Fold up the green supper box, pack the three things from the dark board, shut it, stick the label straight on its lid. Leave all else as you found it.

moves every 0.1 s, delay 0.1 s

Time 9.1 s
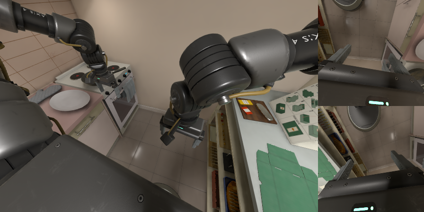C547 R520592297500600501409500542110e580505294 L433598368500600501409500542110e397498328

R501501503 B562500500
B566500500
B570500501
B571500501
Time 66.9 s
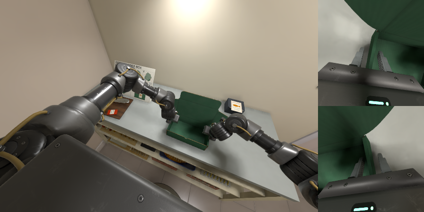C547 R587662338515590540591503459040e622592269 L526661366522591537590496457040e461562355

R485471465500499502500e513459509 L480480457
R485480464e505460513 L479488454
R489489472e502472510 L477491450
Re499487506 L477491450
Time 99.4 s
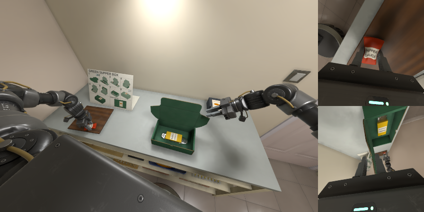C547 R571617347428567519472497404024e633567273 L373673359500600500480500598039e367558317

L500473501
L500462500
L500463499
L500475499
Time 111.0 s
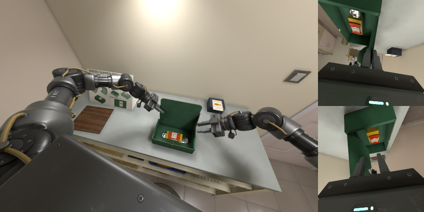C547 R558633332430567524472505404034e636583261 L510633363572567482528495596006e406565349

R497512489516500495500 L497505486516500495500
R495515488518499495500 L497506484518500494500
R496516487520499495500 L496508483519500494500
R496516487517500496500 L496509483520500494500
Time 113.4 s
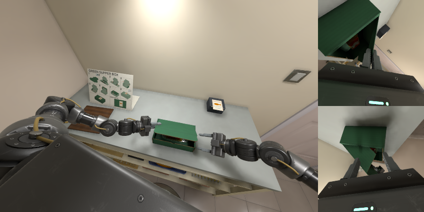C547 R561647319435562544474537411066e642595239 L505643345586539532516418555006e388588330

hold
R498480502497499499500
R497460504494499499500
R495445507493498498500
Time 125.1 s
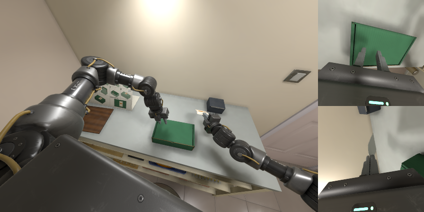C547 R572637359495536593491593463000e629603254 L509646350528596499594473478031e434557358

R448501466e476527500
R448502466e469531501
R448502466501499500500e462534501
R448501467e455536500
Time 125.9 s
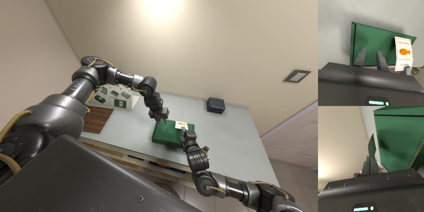C547 R534638333492536593492592463000e598628251 L510646350528596499594473478031e434557358

R494522494 L510507508502500506500
R501528497 L514508510501500507500
R501531495 L514508510502500507500
R499530494 L512507510502500507500
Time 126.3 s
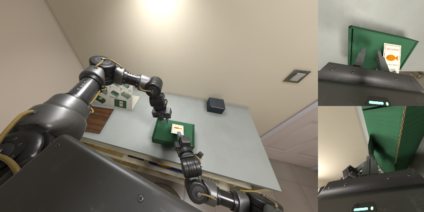C547 R532647332493536593492593463000e595632246 L513649353521598500595480478031e441557359

R498522495 L508506507502499506500
R499512497
R500504500
R500501500
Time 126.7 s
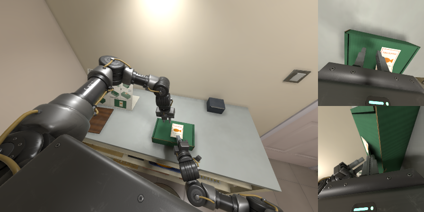C547 R532654330493536593492593464000e595633243 L516651356514599502597486478031e451557359

hold
L503500500
L519503500501500504500
L537507499501500508500
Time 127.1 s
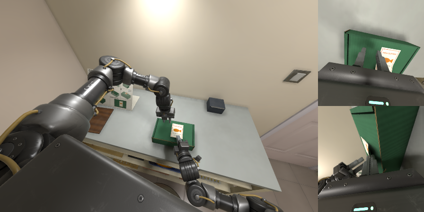C547 R532654330493536593492593463000e596633243 L518651356513599503597488478031e454557358

L548509498502500510500
L546510498502499510500
L531511499
R500499500500500500512 L516512500
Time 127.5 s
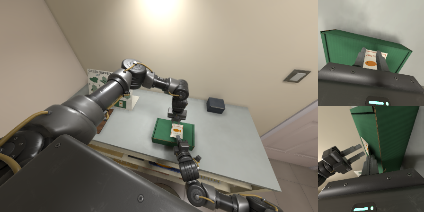C547 R532654330493536593492593463000e595633243 L533654355502600504598499478031e473559354

R499497500 L504509501501500500500
R499495498
R506496488 L500502500
R516499478e516500485
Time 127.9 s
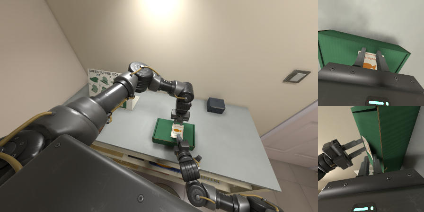C547 R533653329493536593492593463012e596633242 L536657355501600505598500479031e481561352

R520501475 Le502498500
R518503481
R510506490
R504510497 L500502498
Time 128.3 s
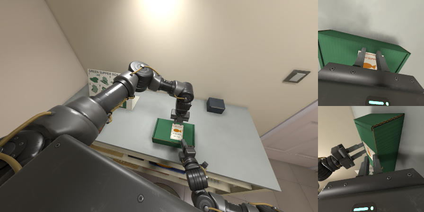C547 R539654321493536593492593463012e602632236 L535657356501600505598500479030e481560352

R501508500 L497503488
R501507500 L495503476
L493503467
L492503465
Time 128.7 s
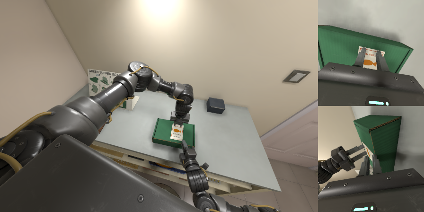C547 R539655321492535593492593465010e603633236 L535657351501600506598500479031e480560352

L492504464
L492504465
L493504465
L493503467
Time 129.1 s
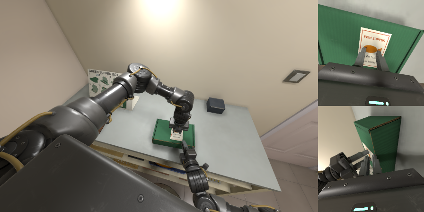C547 R539654321493535593492593465010e603633236 L532657338501600507598500479031e480562352

L496503477
L498503489
hold
hold
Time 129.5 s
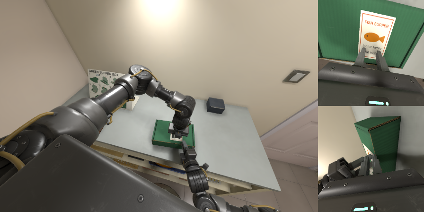C547 R539655321493535593492593465011e603633236 L530658331501600506598500478030e481564352

hold
L500503496
L499503491
L499503491
hold
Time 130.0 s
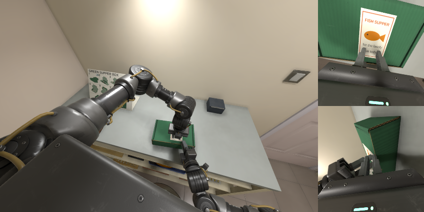C547 R539655321493535593492593465011e603633236 L530658330501600506598500478031e481564351

hold
hold
L500502500
R502497501499500500540 L495494504499498499529e496484504
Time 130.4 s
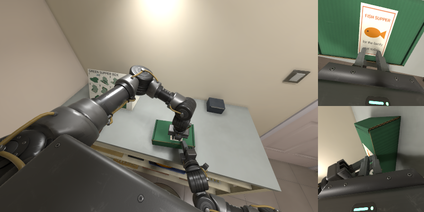C547 R539655321493535593492593465011e603633236 L530658328501600506598500478031e481564351

R506481500499500500540 L485478510499496497500e481470511
R516472493498500500540 L471467515499495495500e459464518
R529475485499500500530 L457468513498497491500e434476520
R540482478 L447474510498499489500e416485519
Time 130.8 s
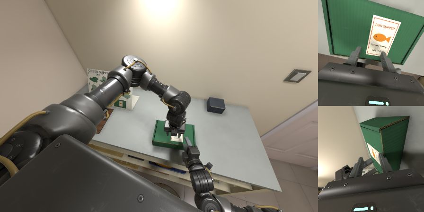C547 R544646318492536593492593463059e607631234 L520648331507600505598494483060e468553356

R545488476 L444478508497500488500e405496512
R547489475 L444478508497500488500
R547490476e548467472 L445479508498501488500
R538492480e539470477 L455482506499501490500
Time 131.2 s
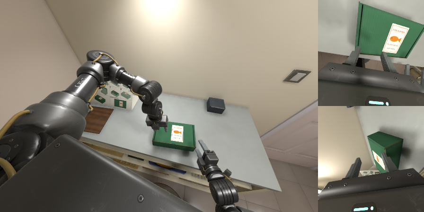C547 R559643310493536593492593463060e620624226 L502641334521598502597480484060e442552359

R521495489 L475490503499500494500
L492497501499500498500
hold
R502501501
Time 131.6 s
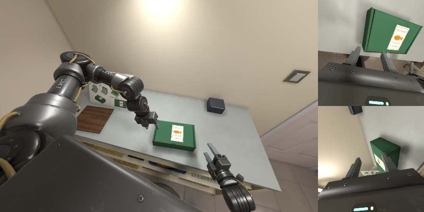C547 R567641307493536593492593464060e631616221 L493637336528596501595472483060e420551356

hold
hold
L498500499
R499500499
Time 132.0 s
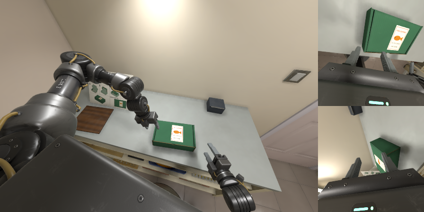C547 R567641306493536593492593464060e630616220 L493637336528596501595472483060e420551356

hold
hold
hold
hold
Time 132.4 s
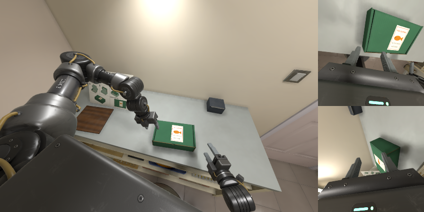C547 R567641306493536593492593463060e630617220 L493637335528596500595473483060e419551355

hold
hold
hold
hold
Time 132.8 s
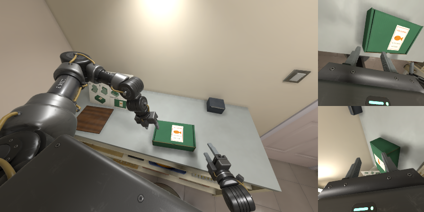C547 R567641306493536593492593464060e630617220 L493637335528596500595473483060e419551355

hold
hold
hold
hold
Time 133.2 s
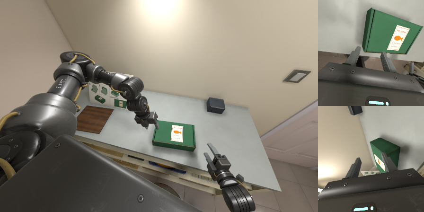C547 R567641306493536593492593463060e630617220 L493637335528596500595473483060e419551355

done
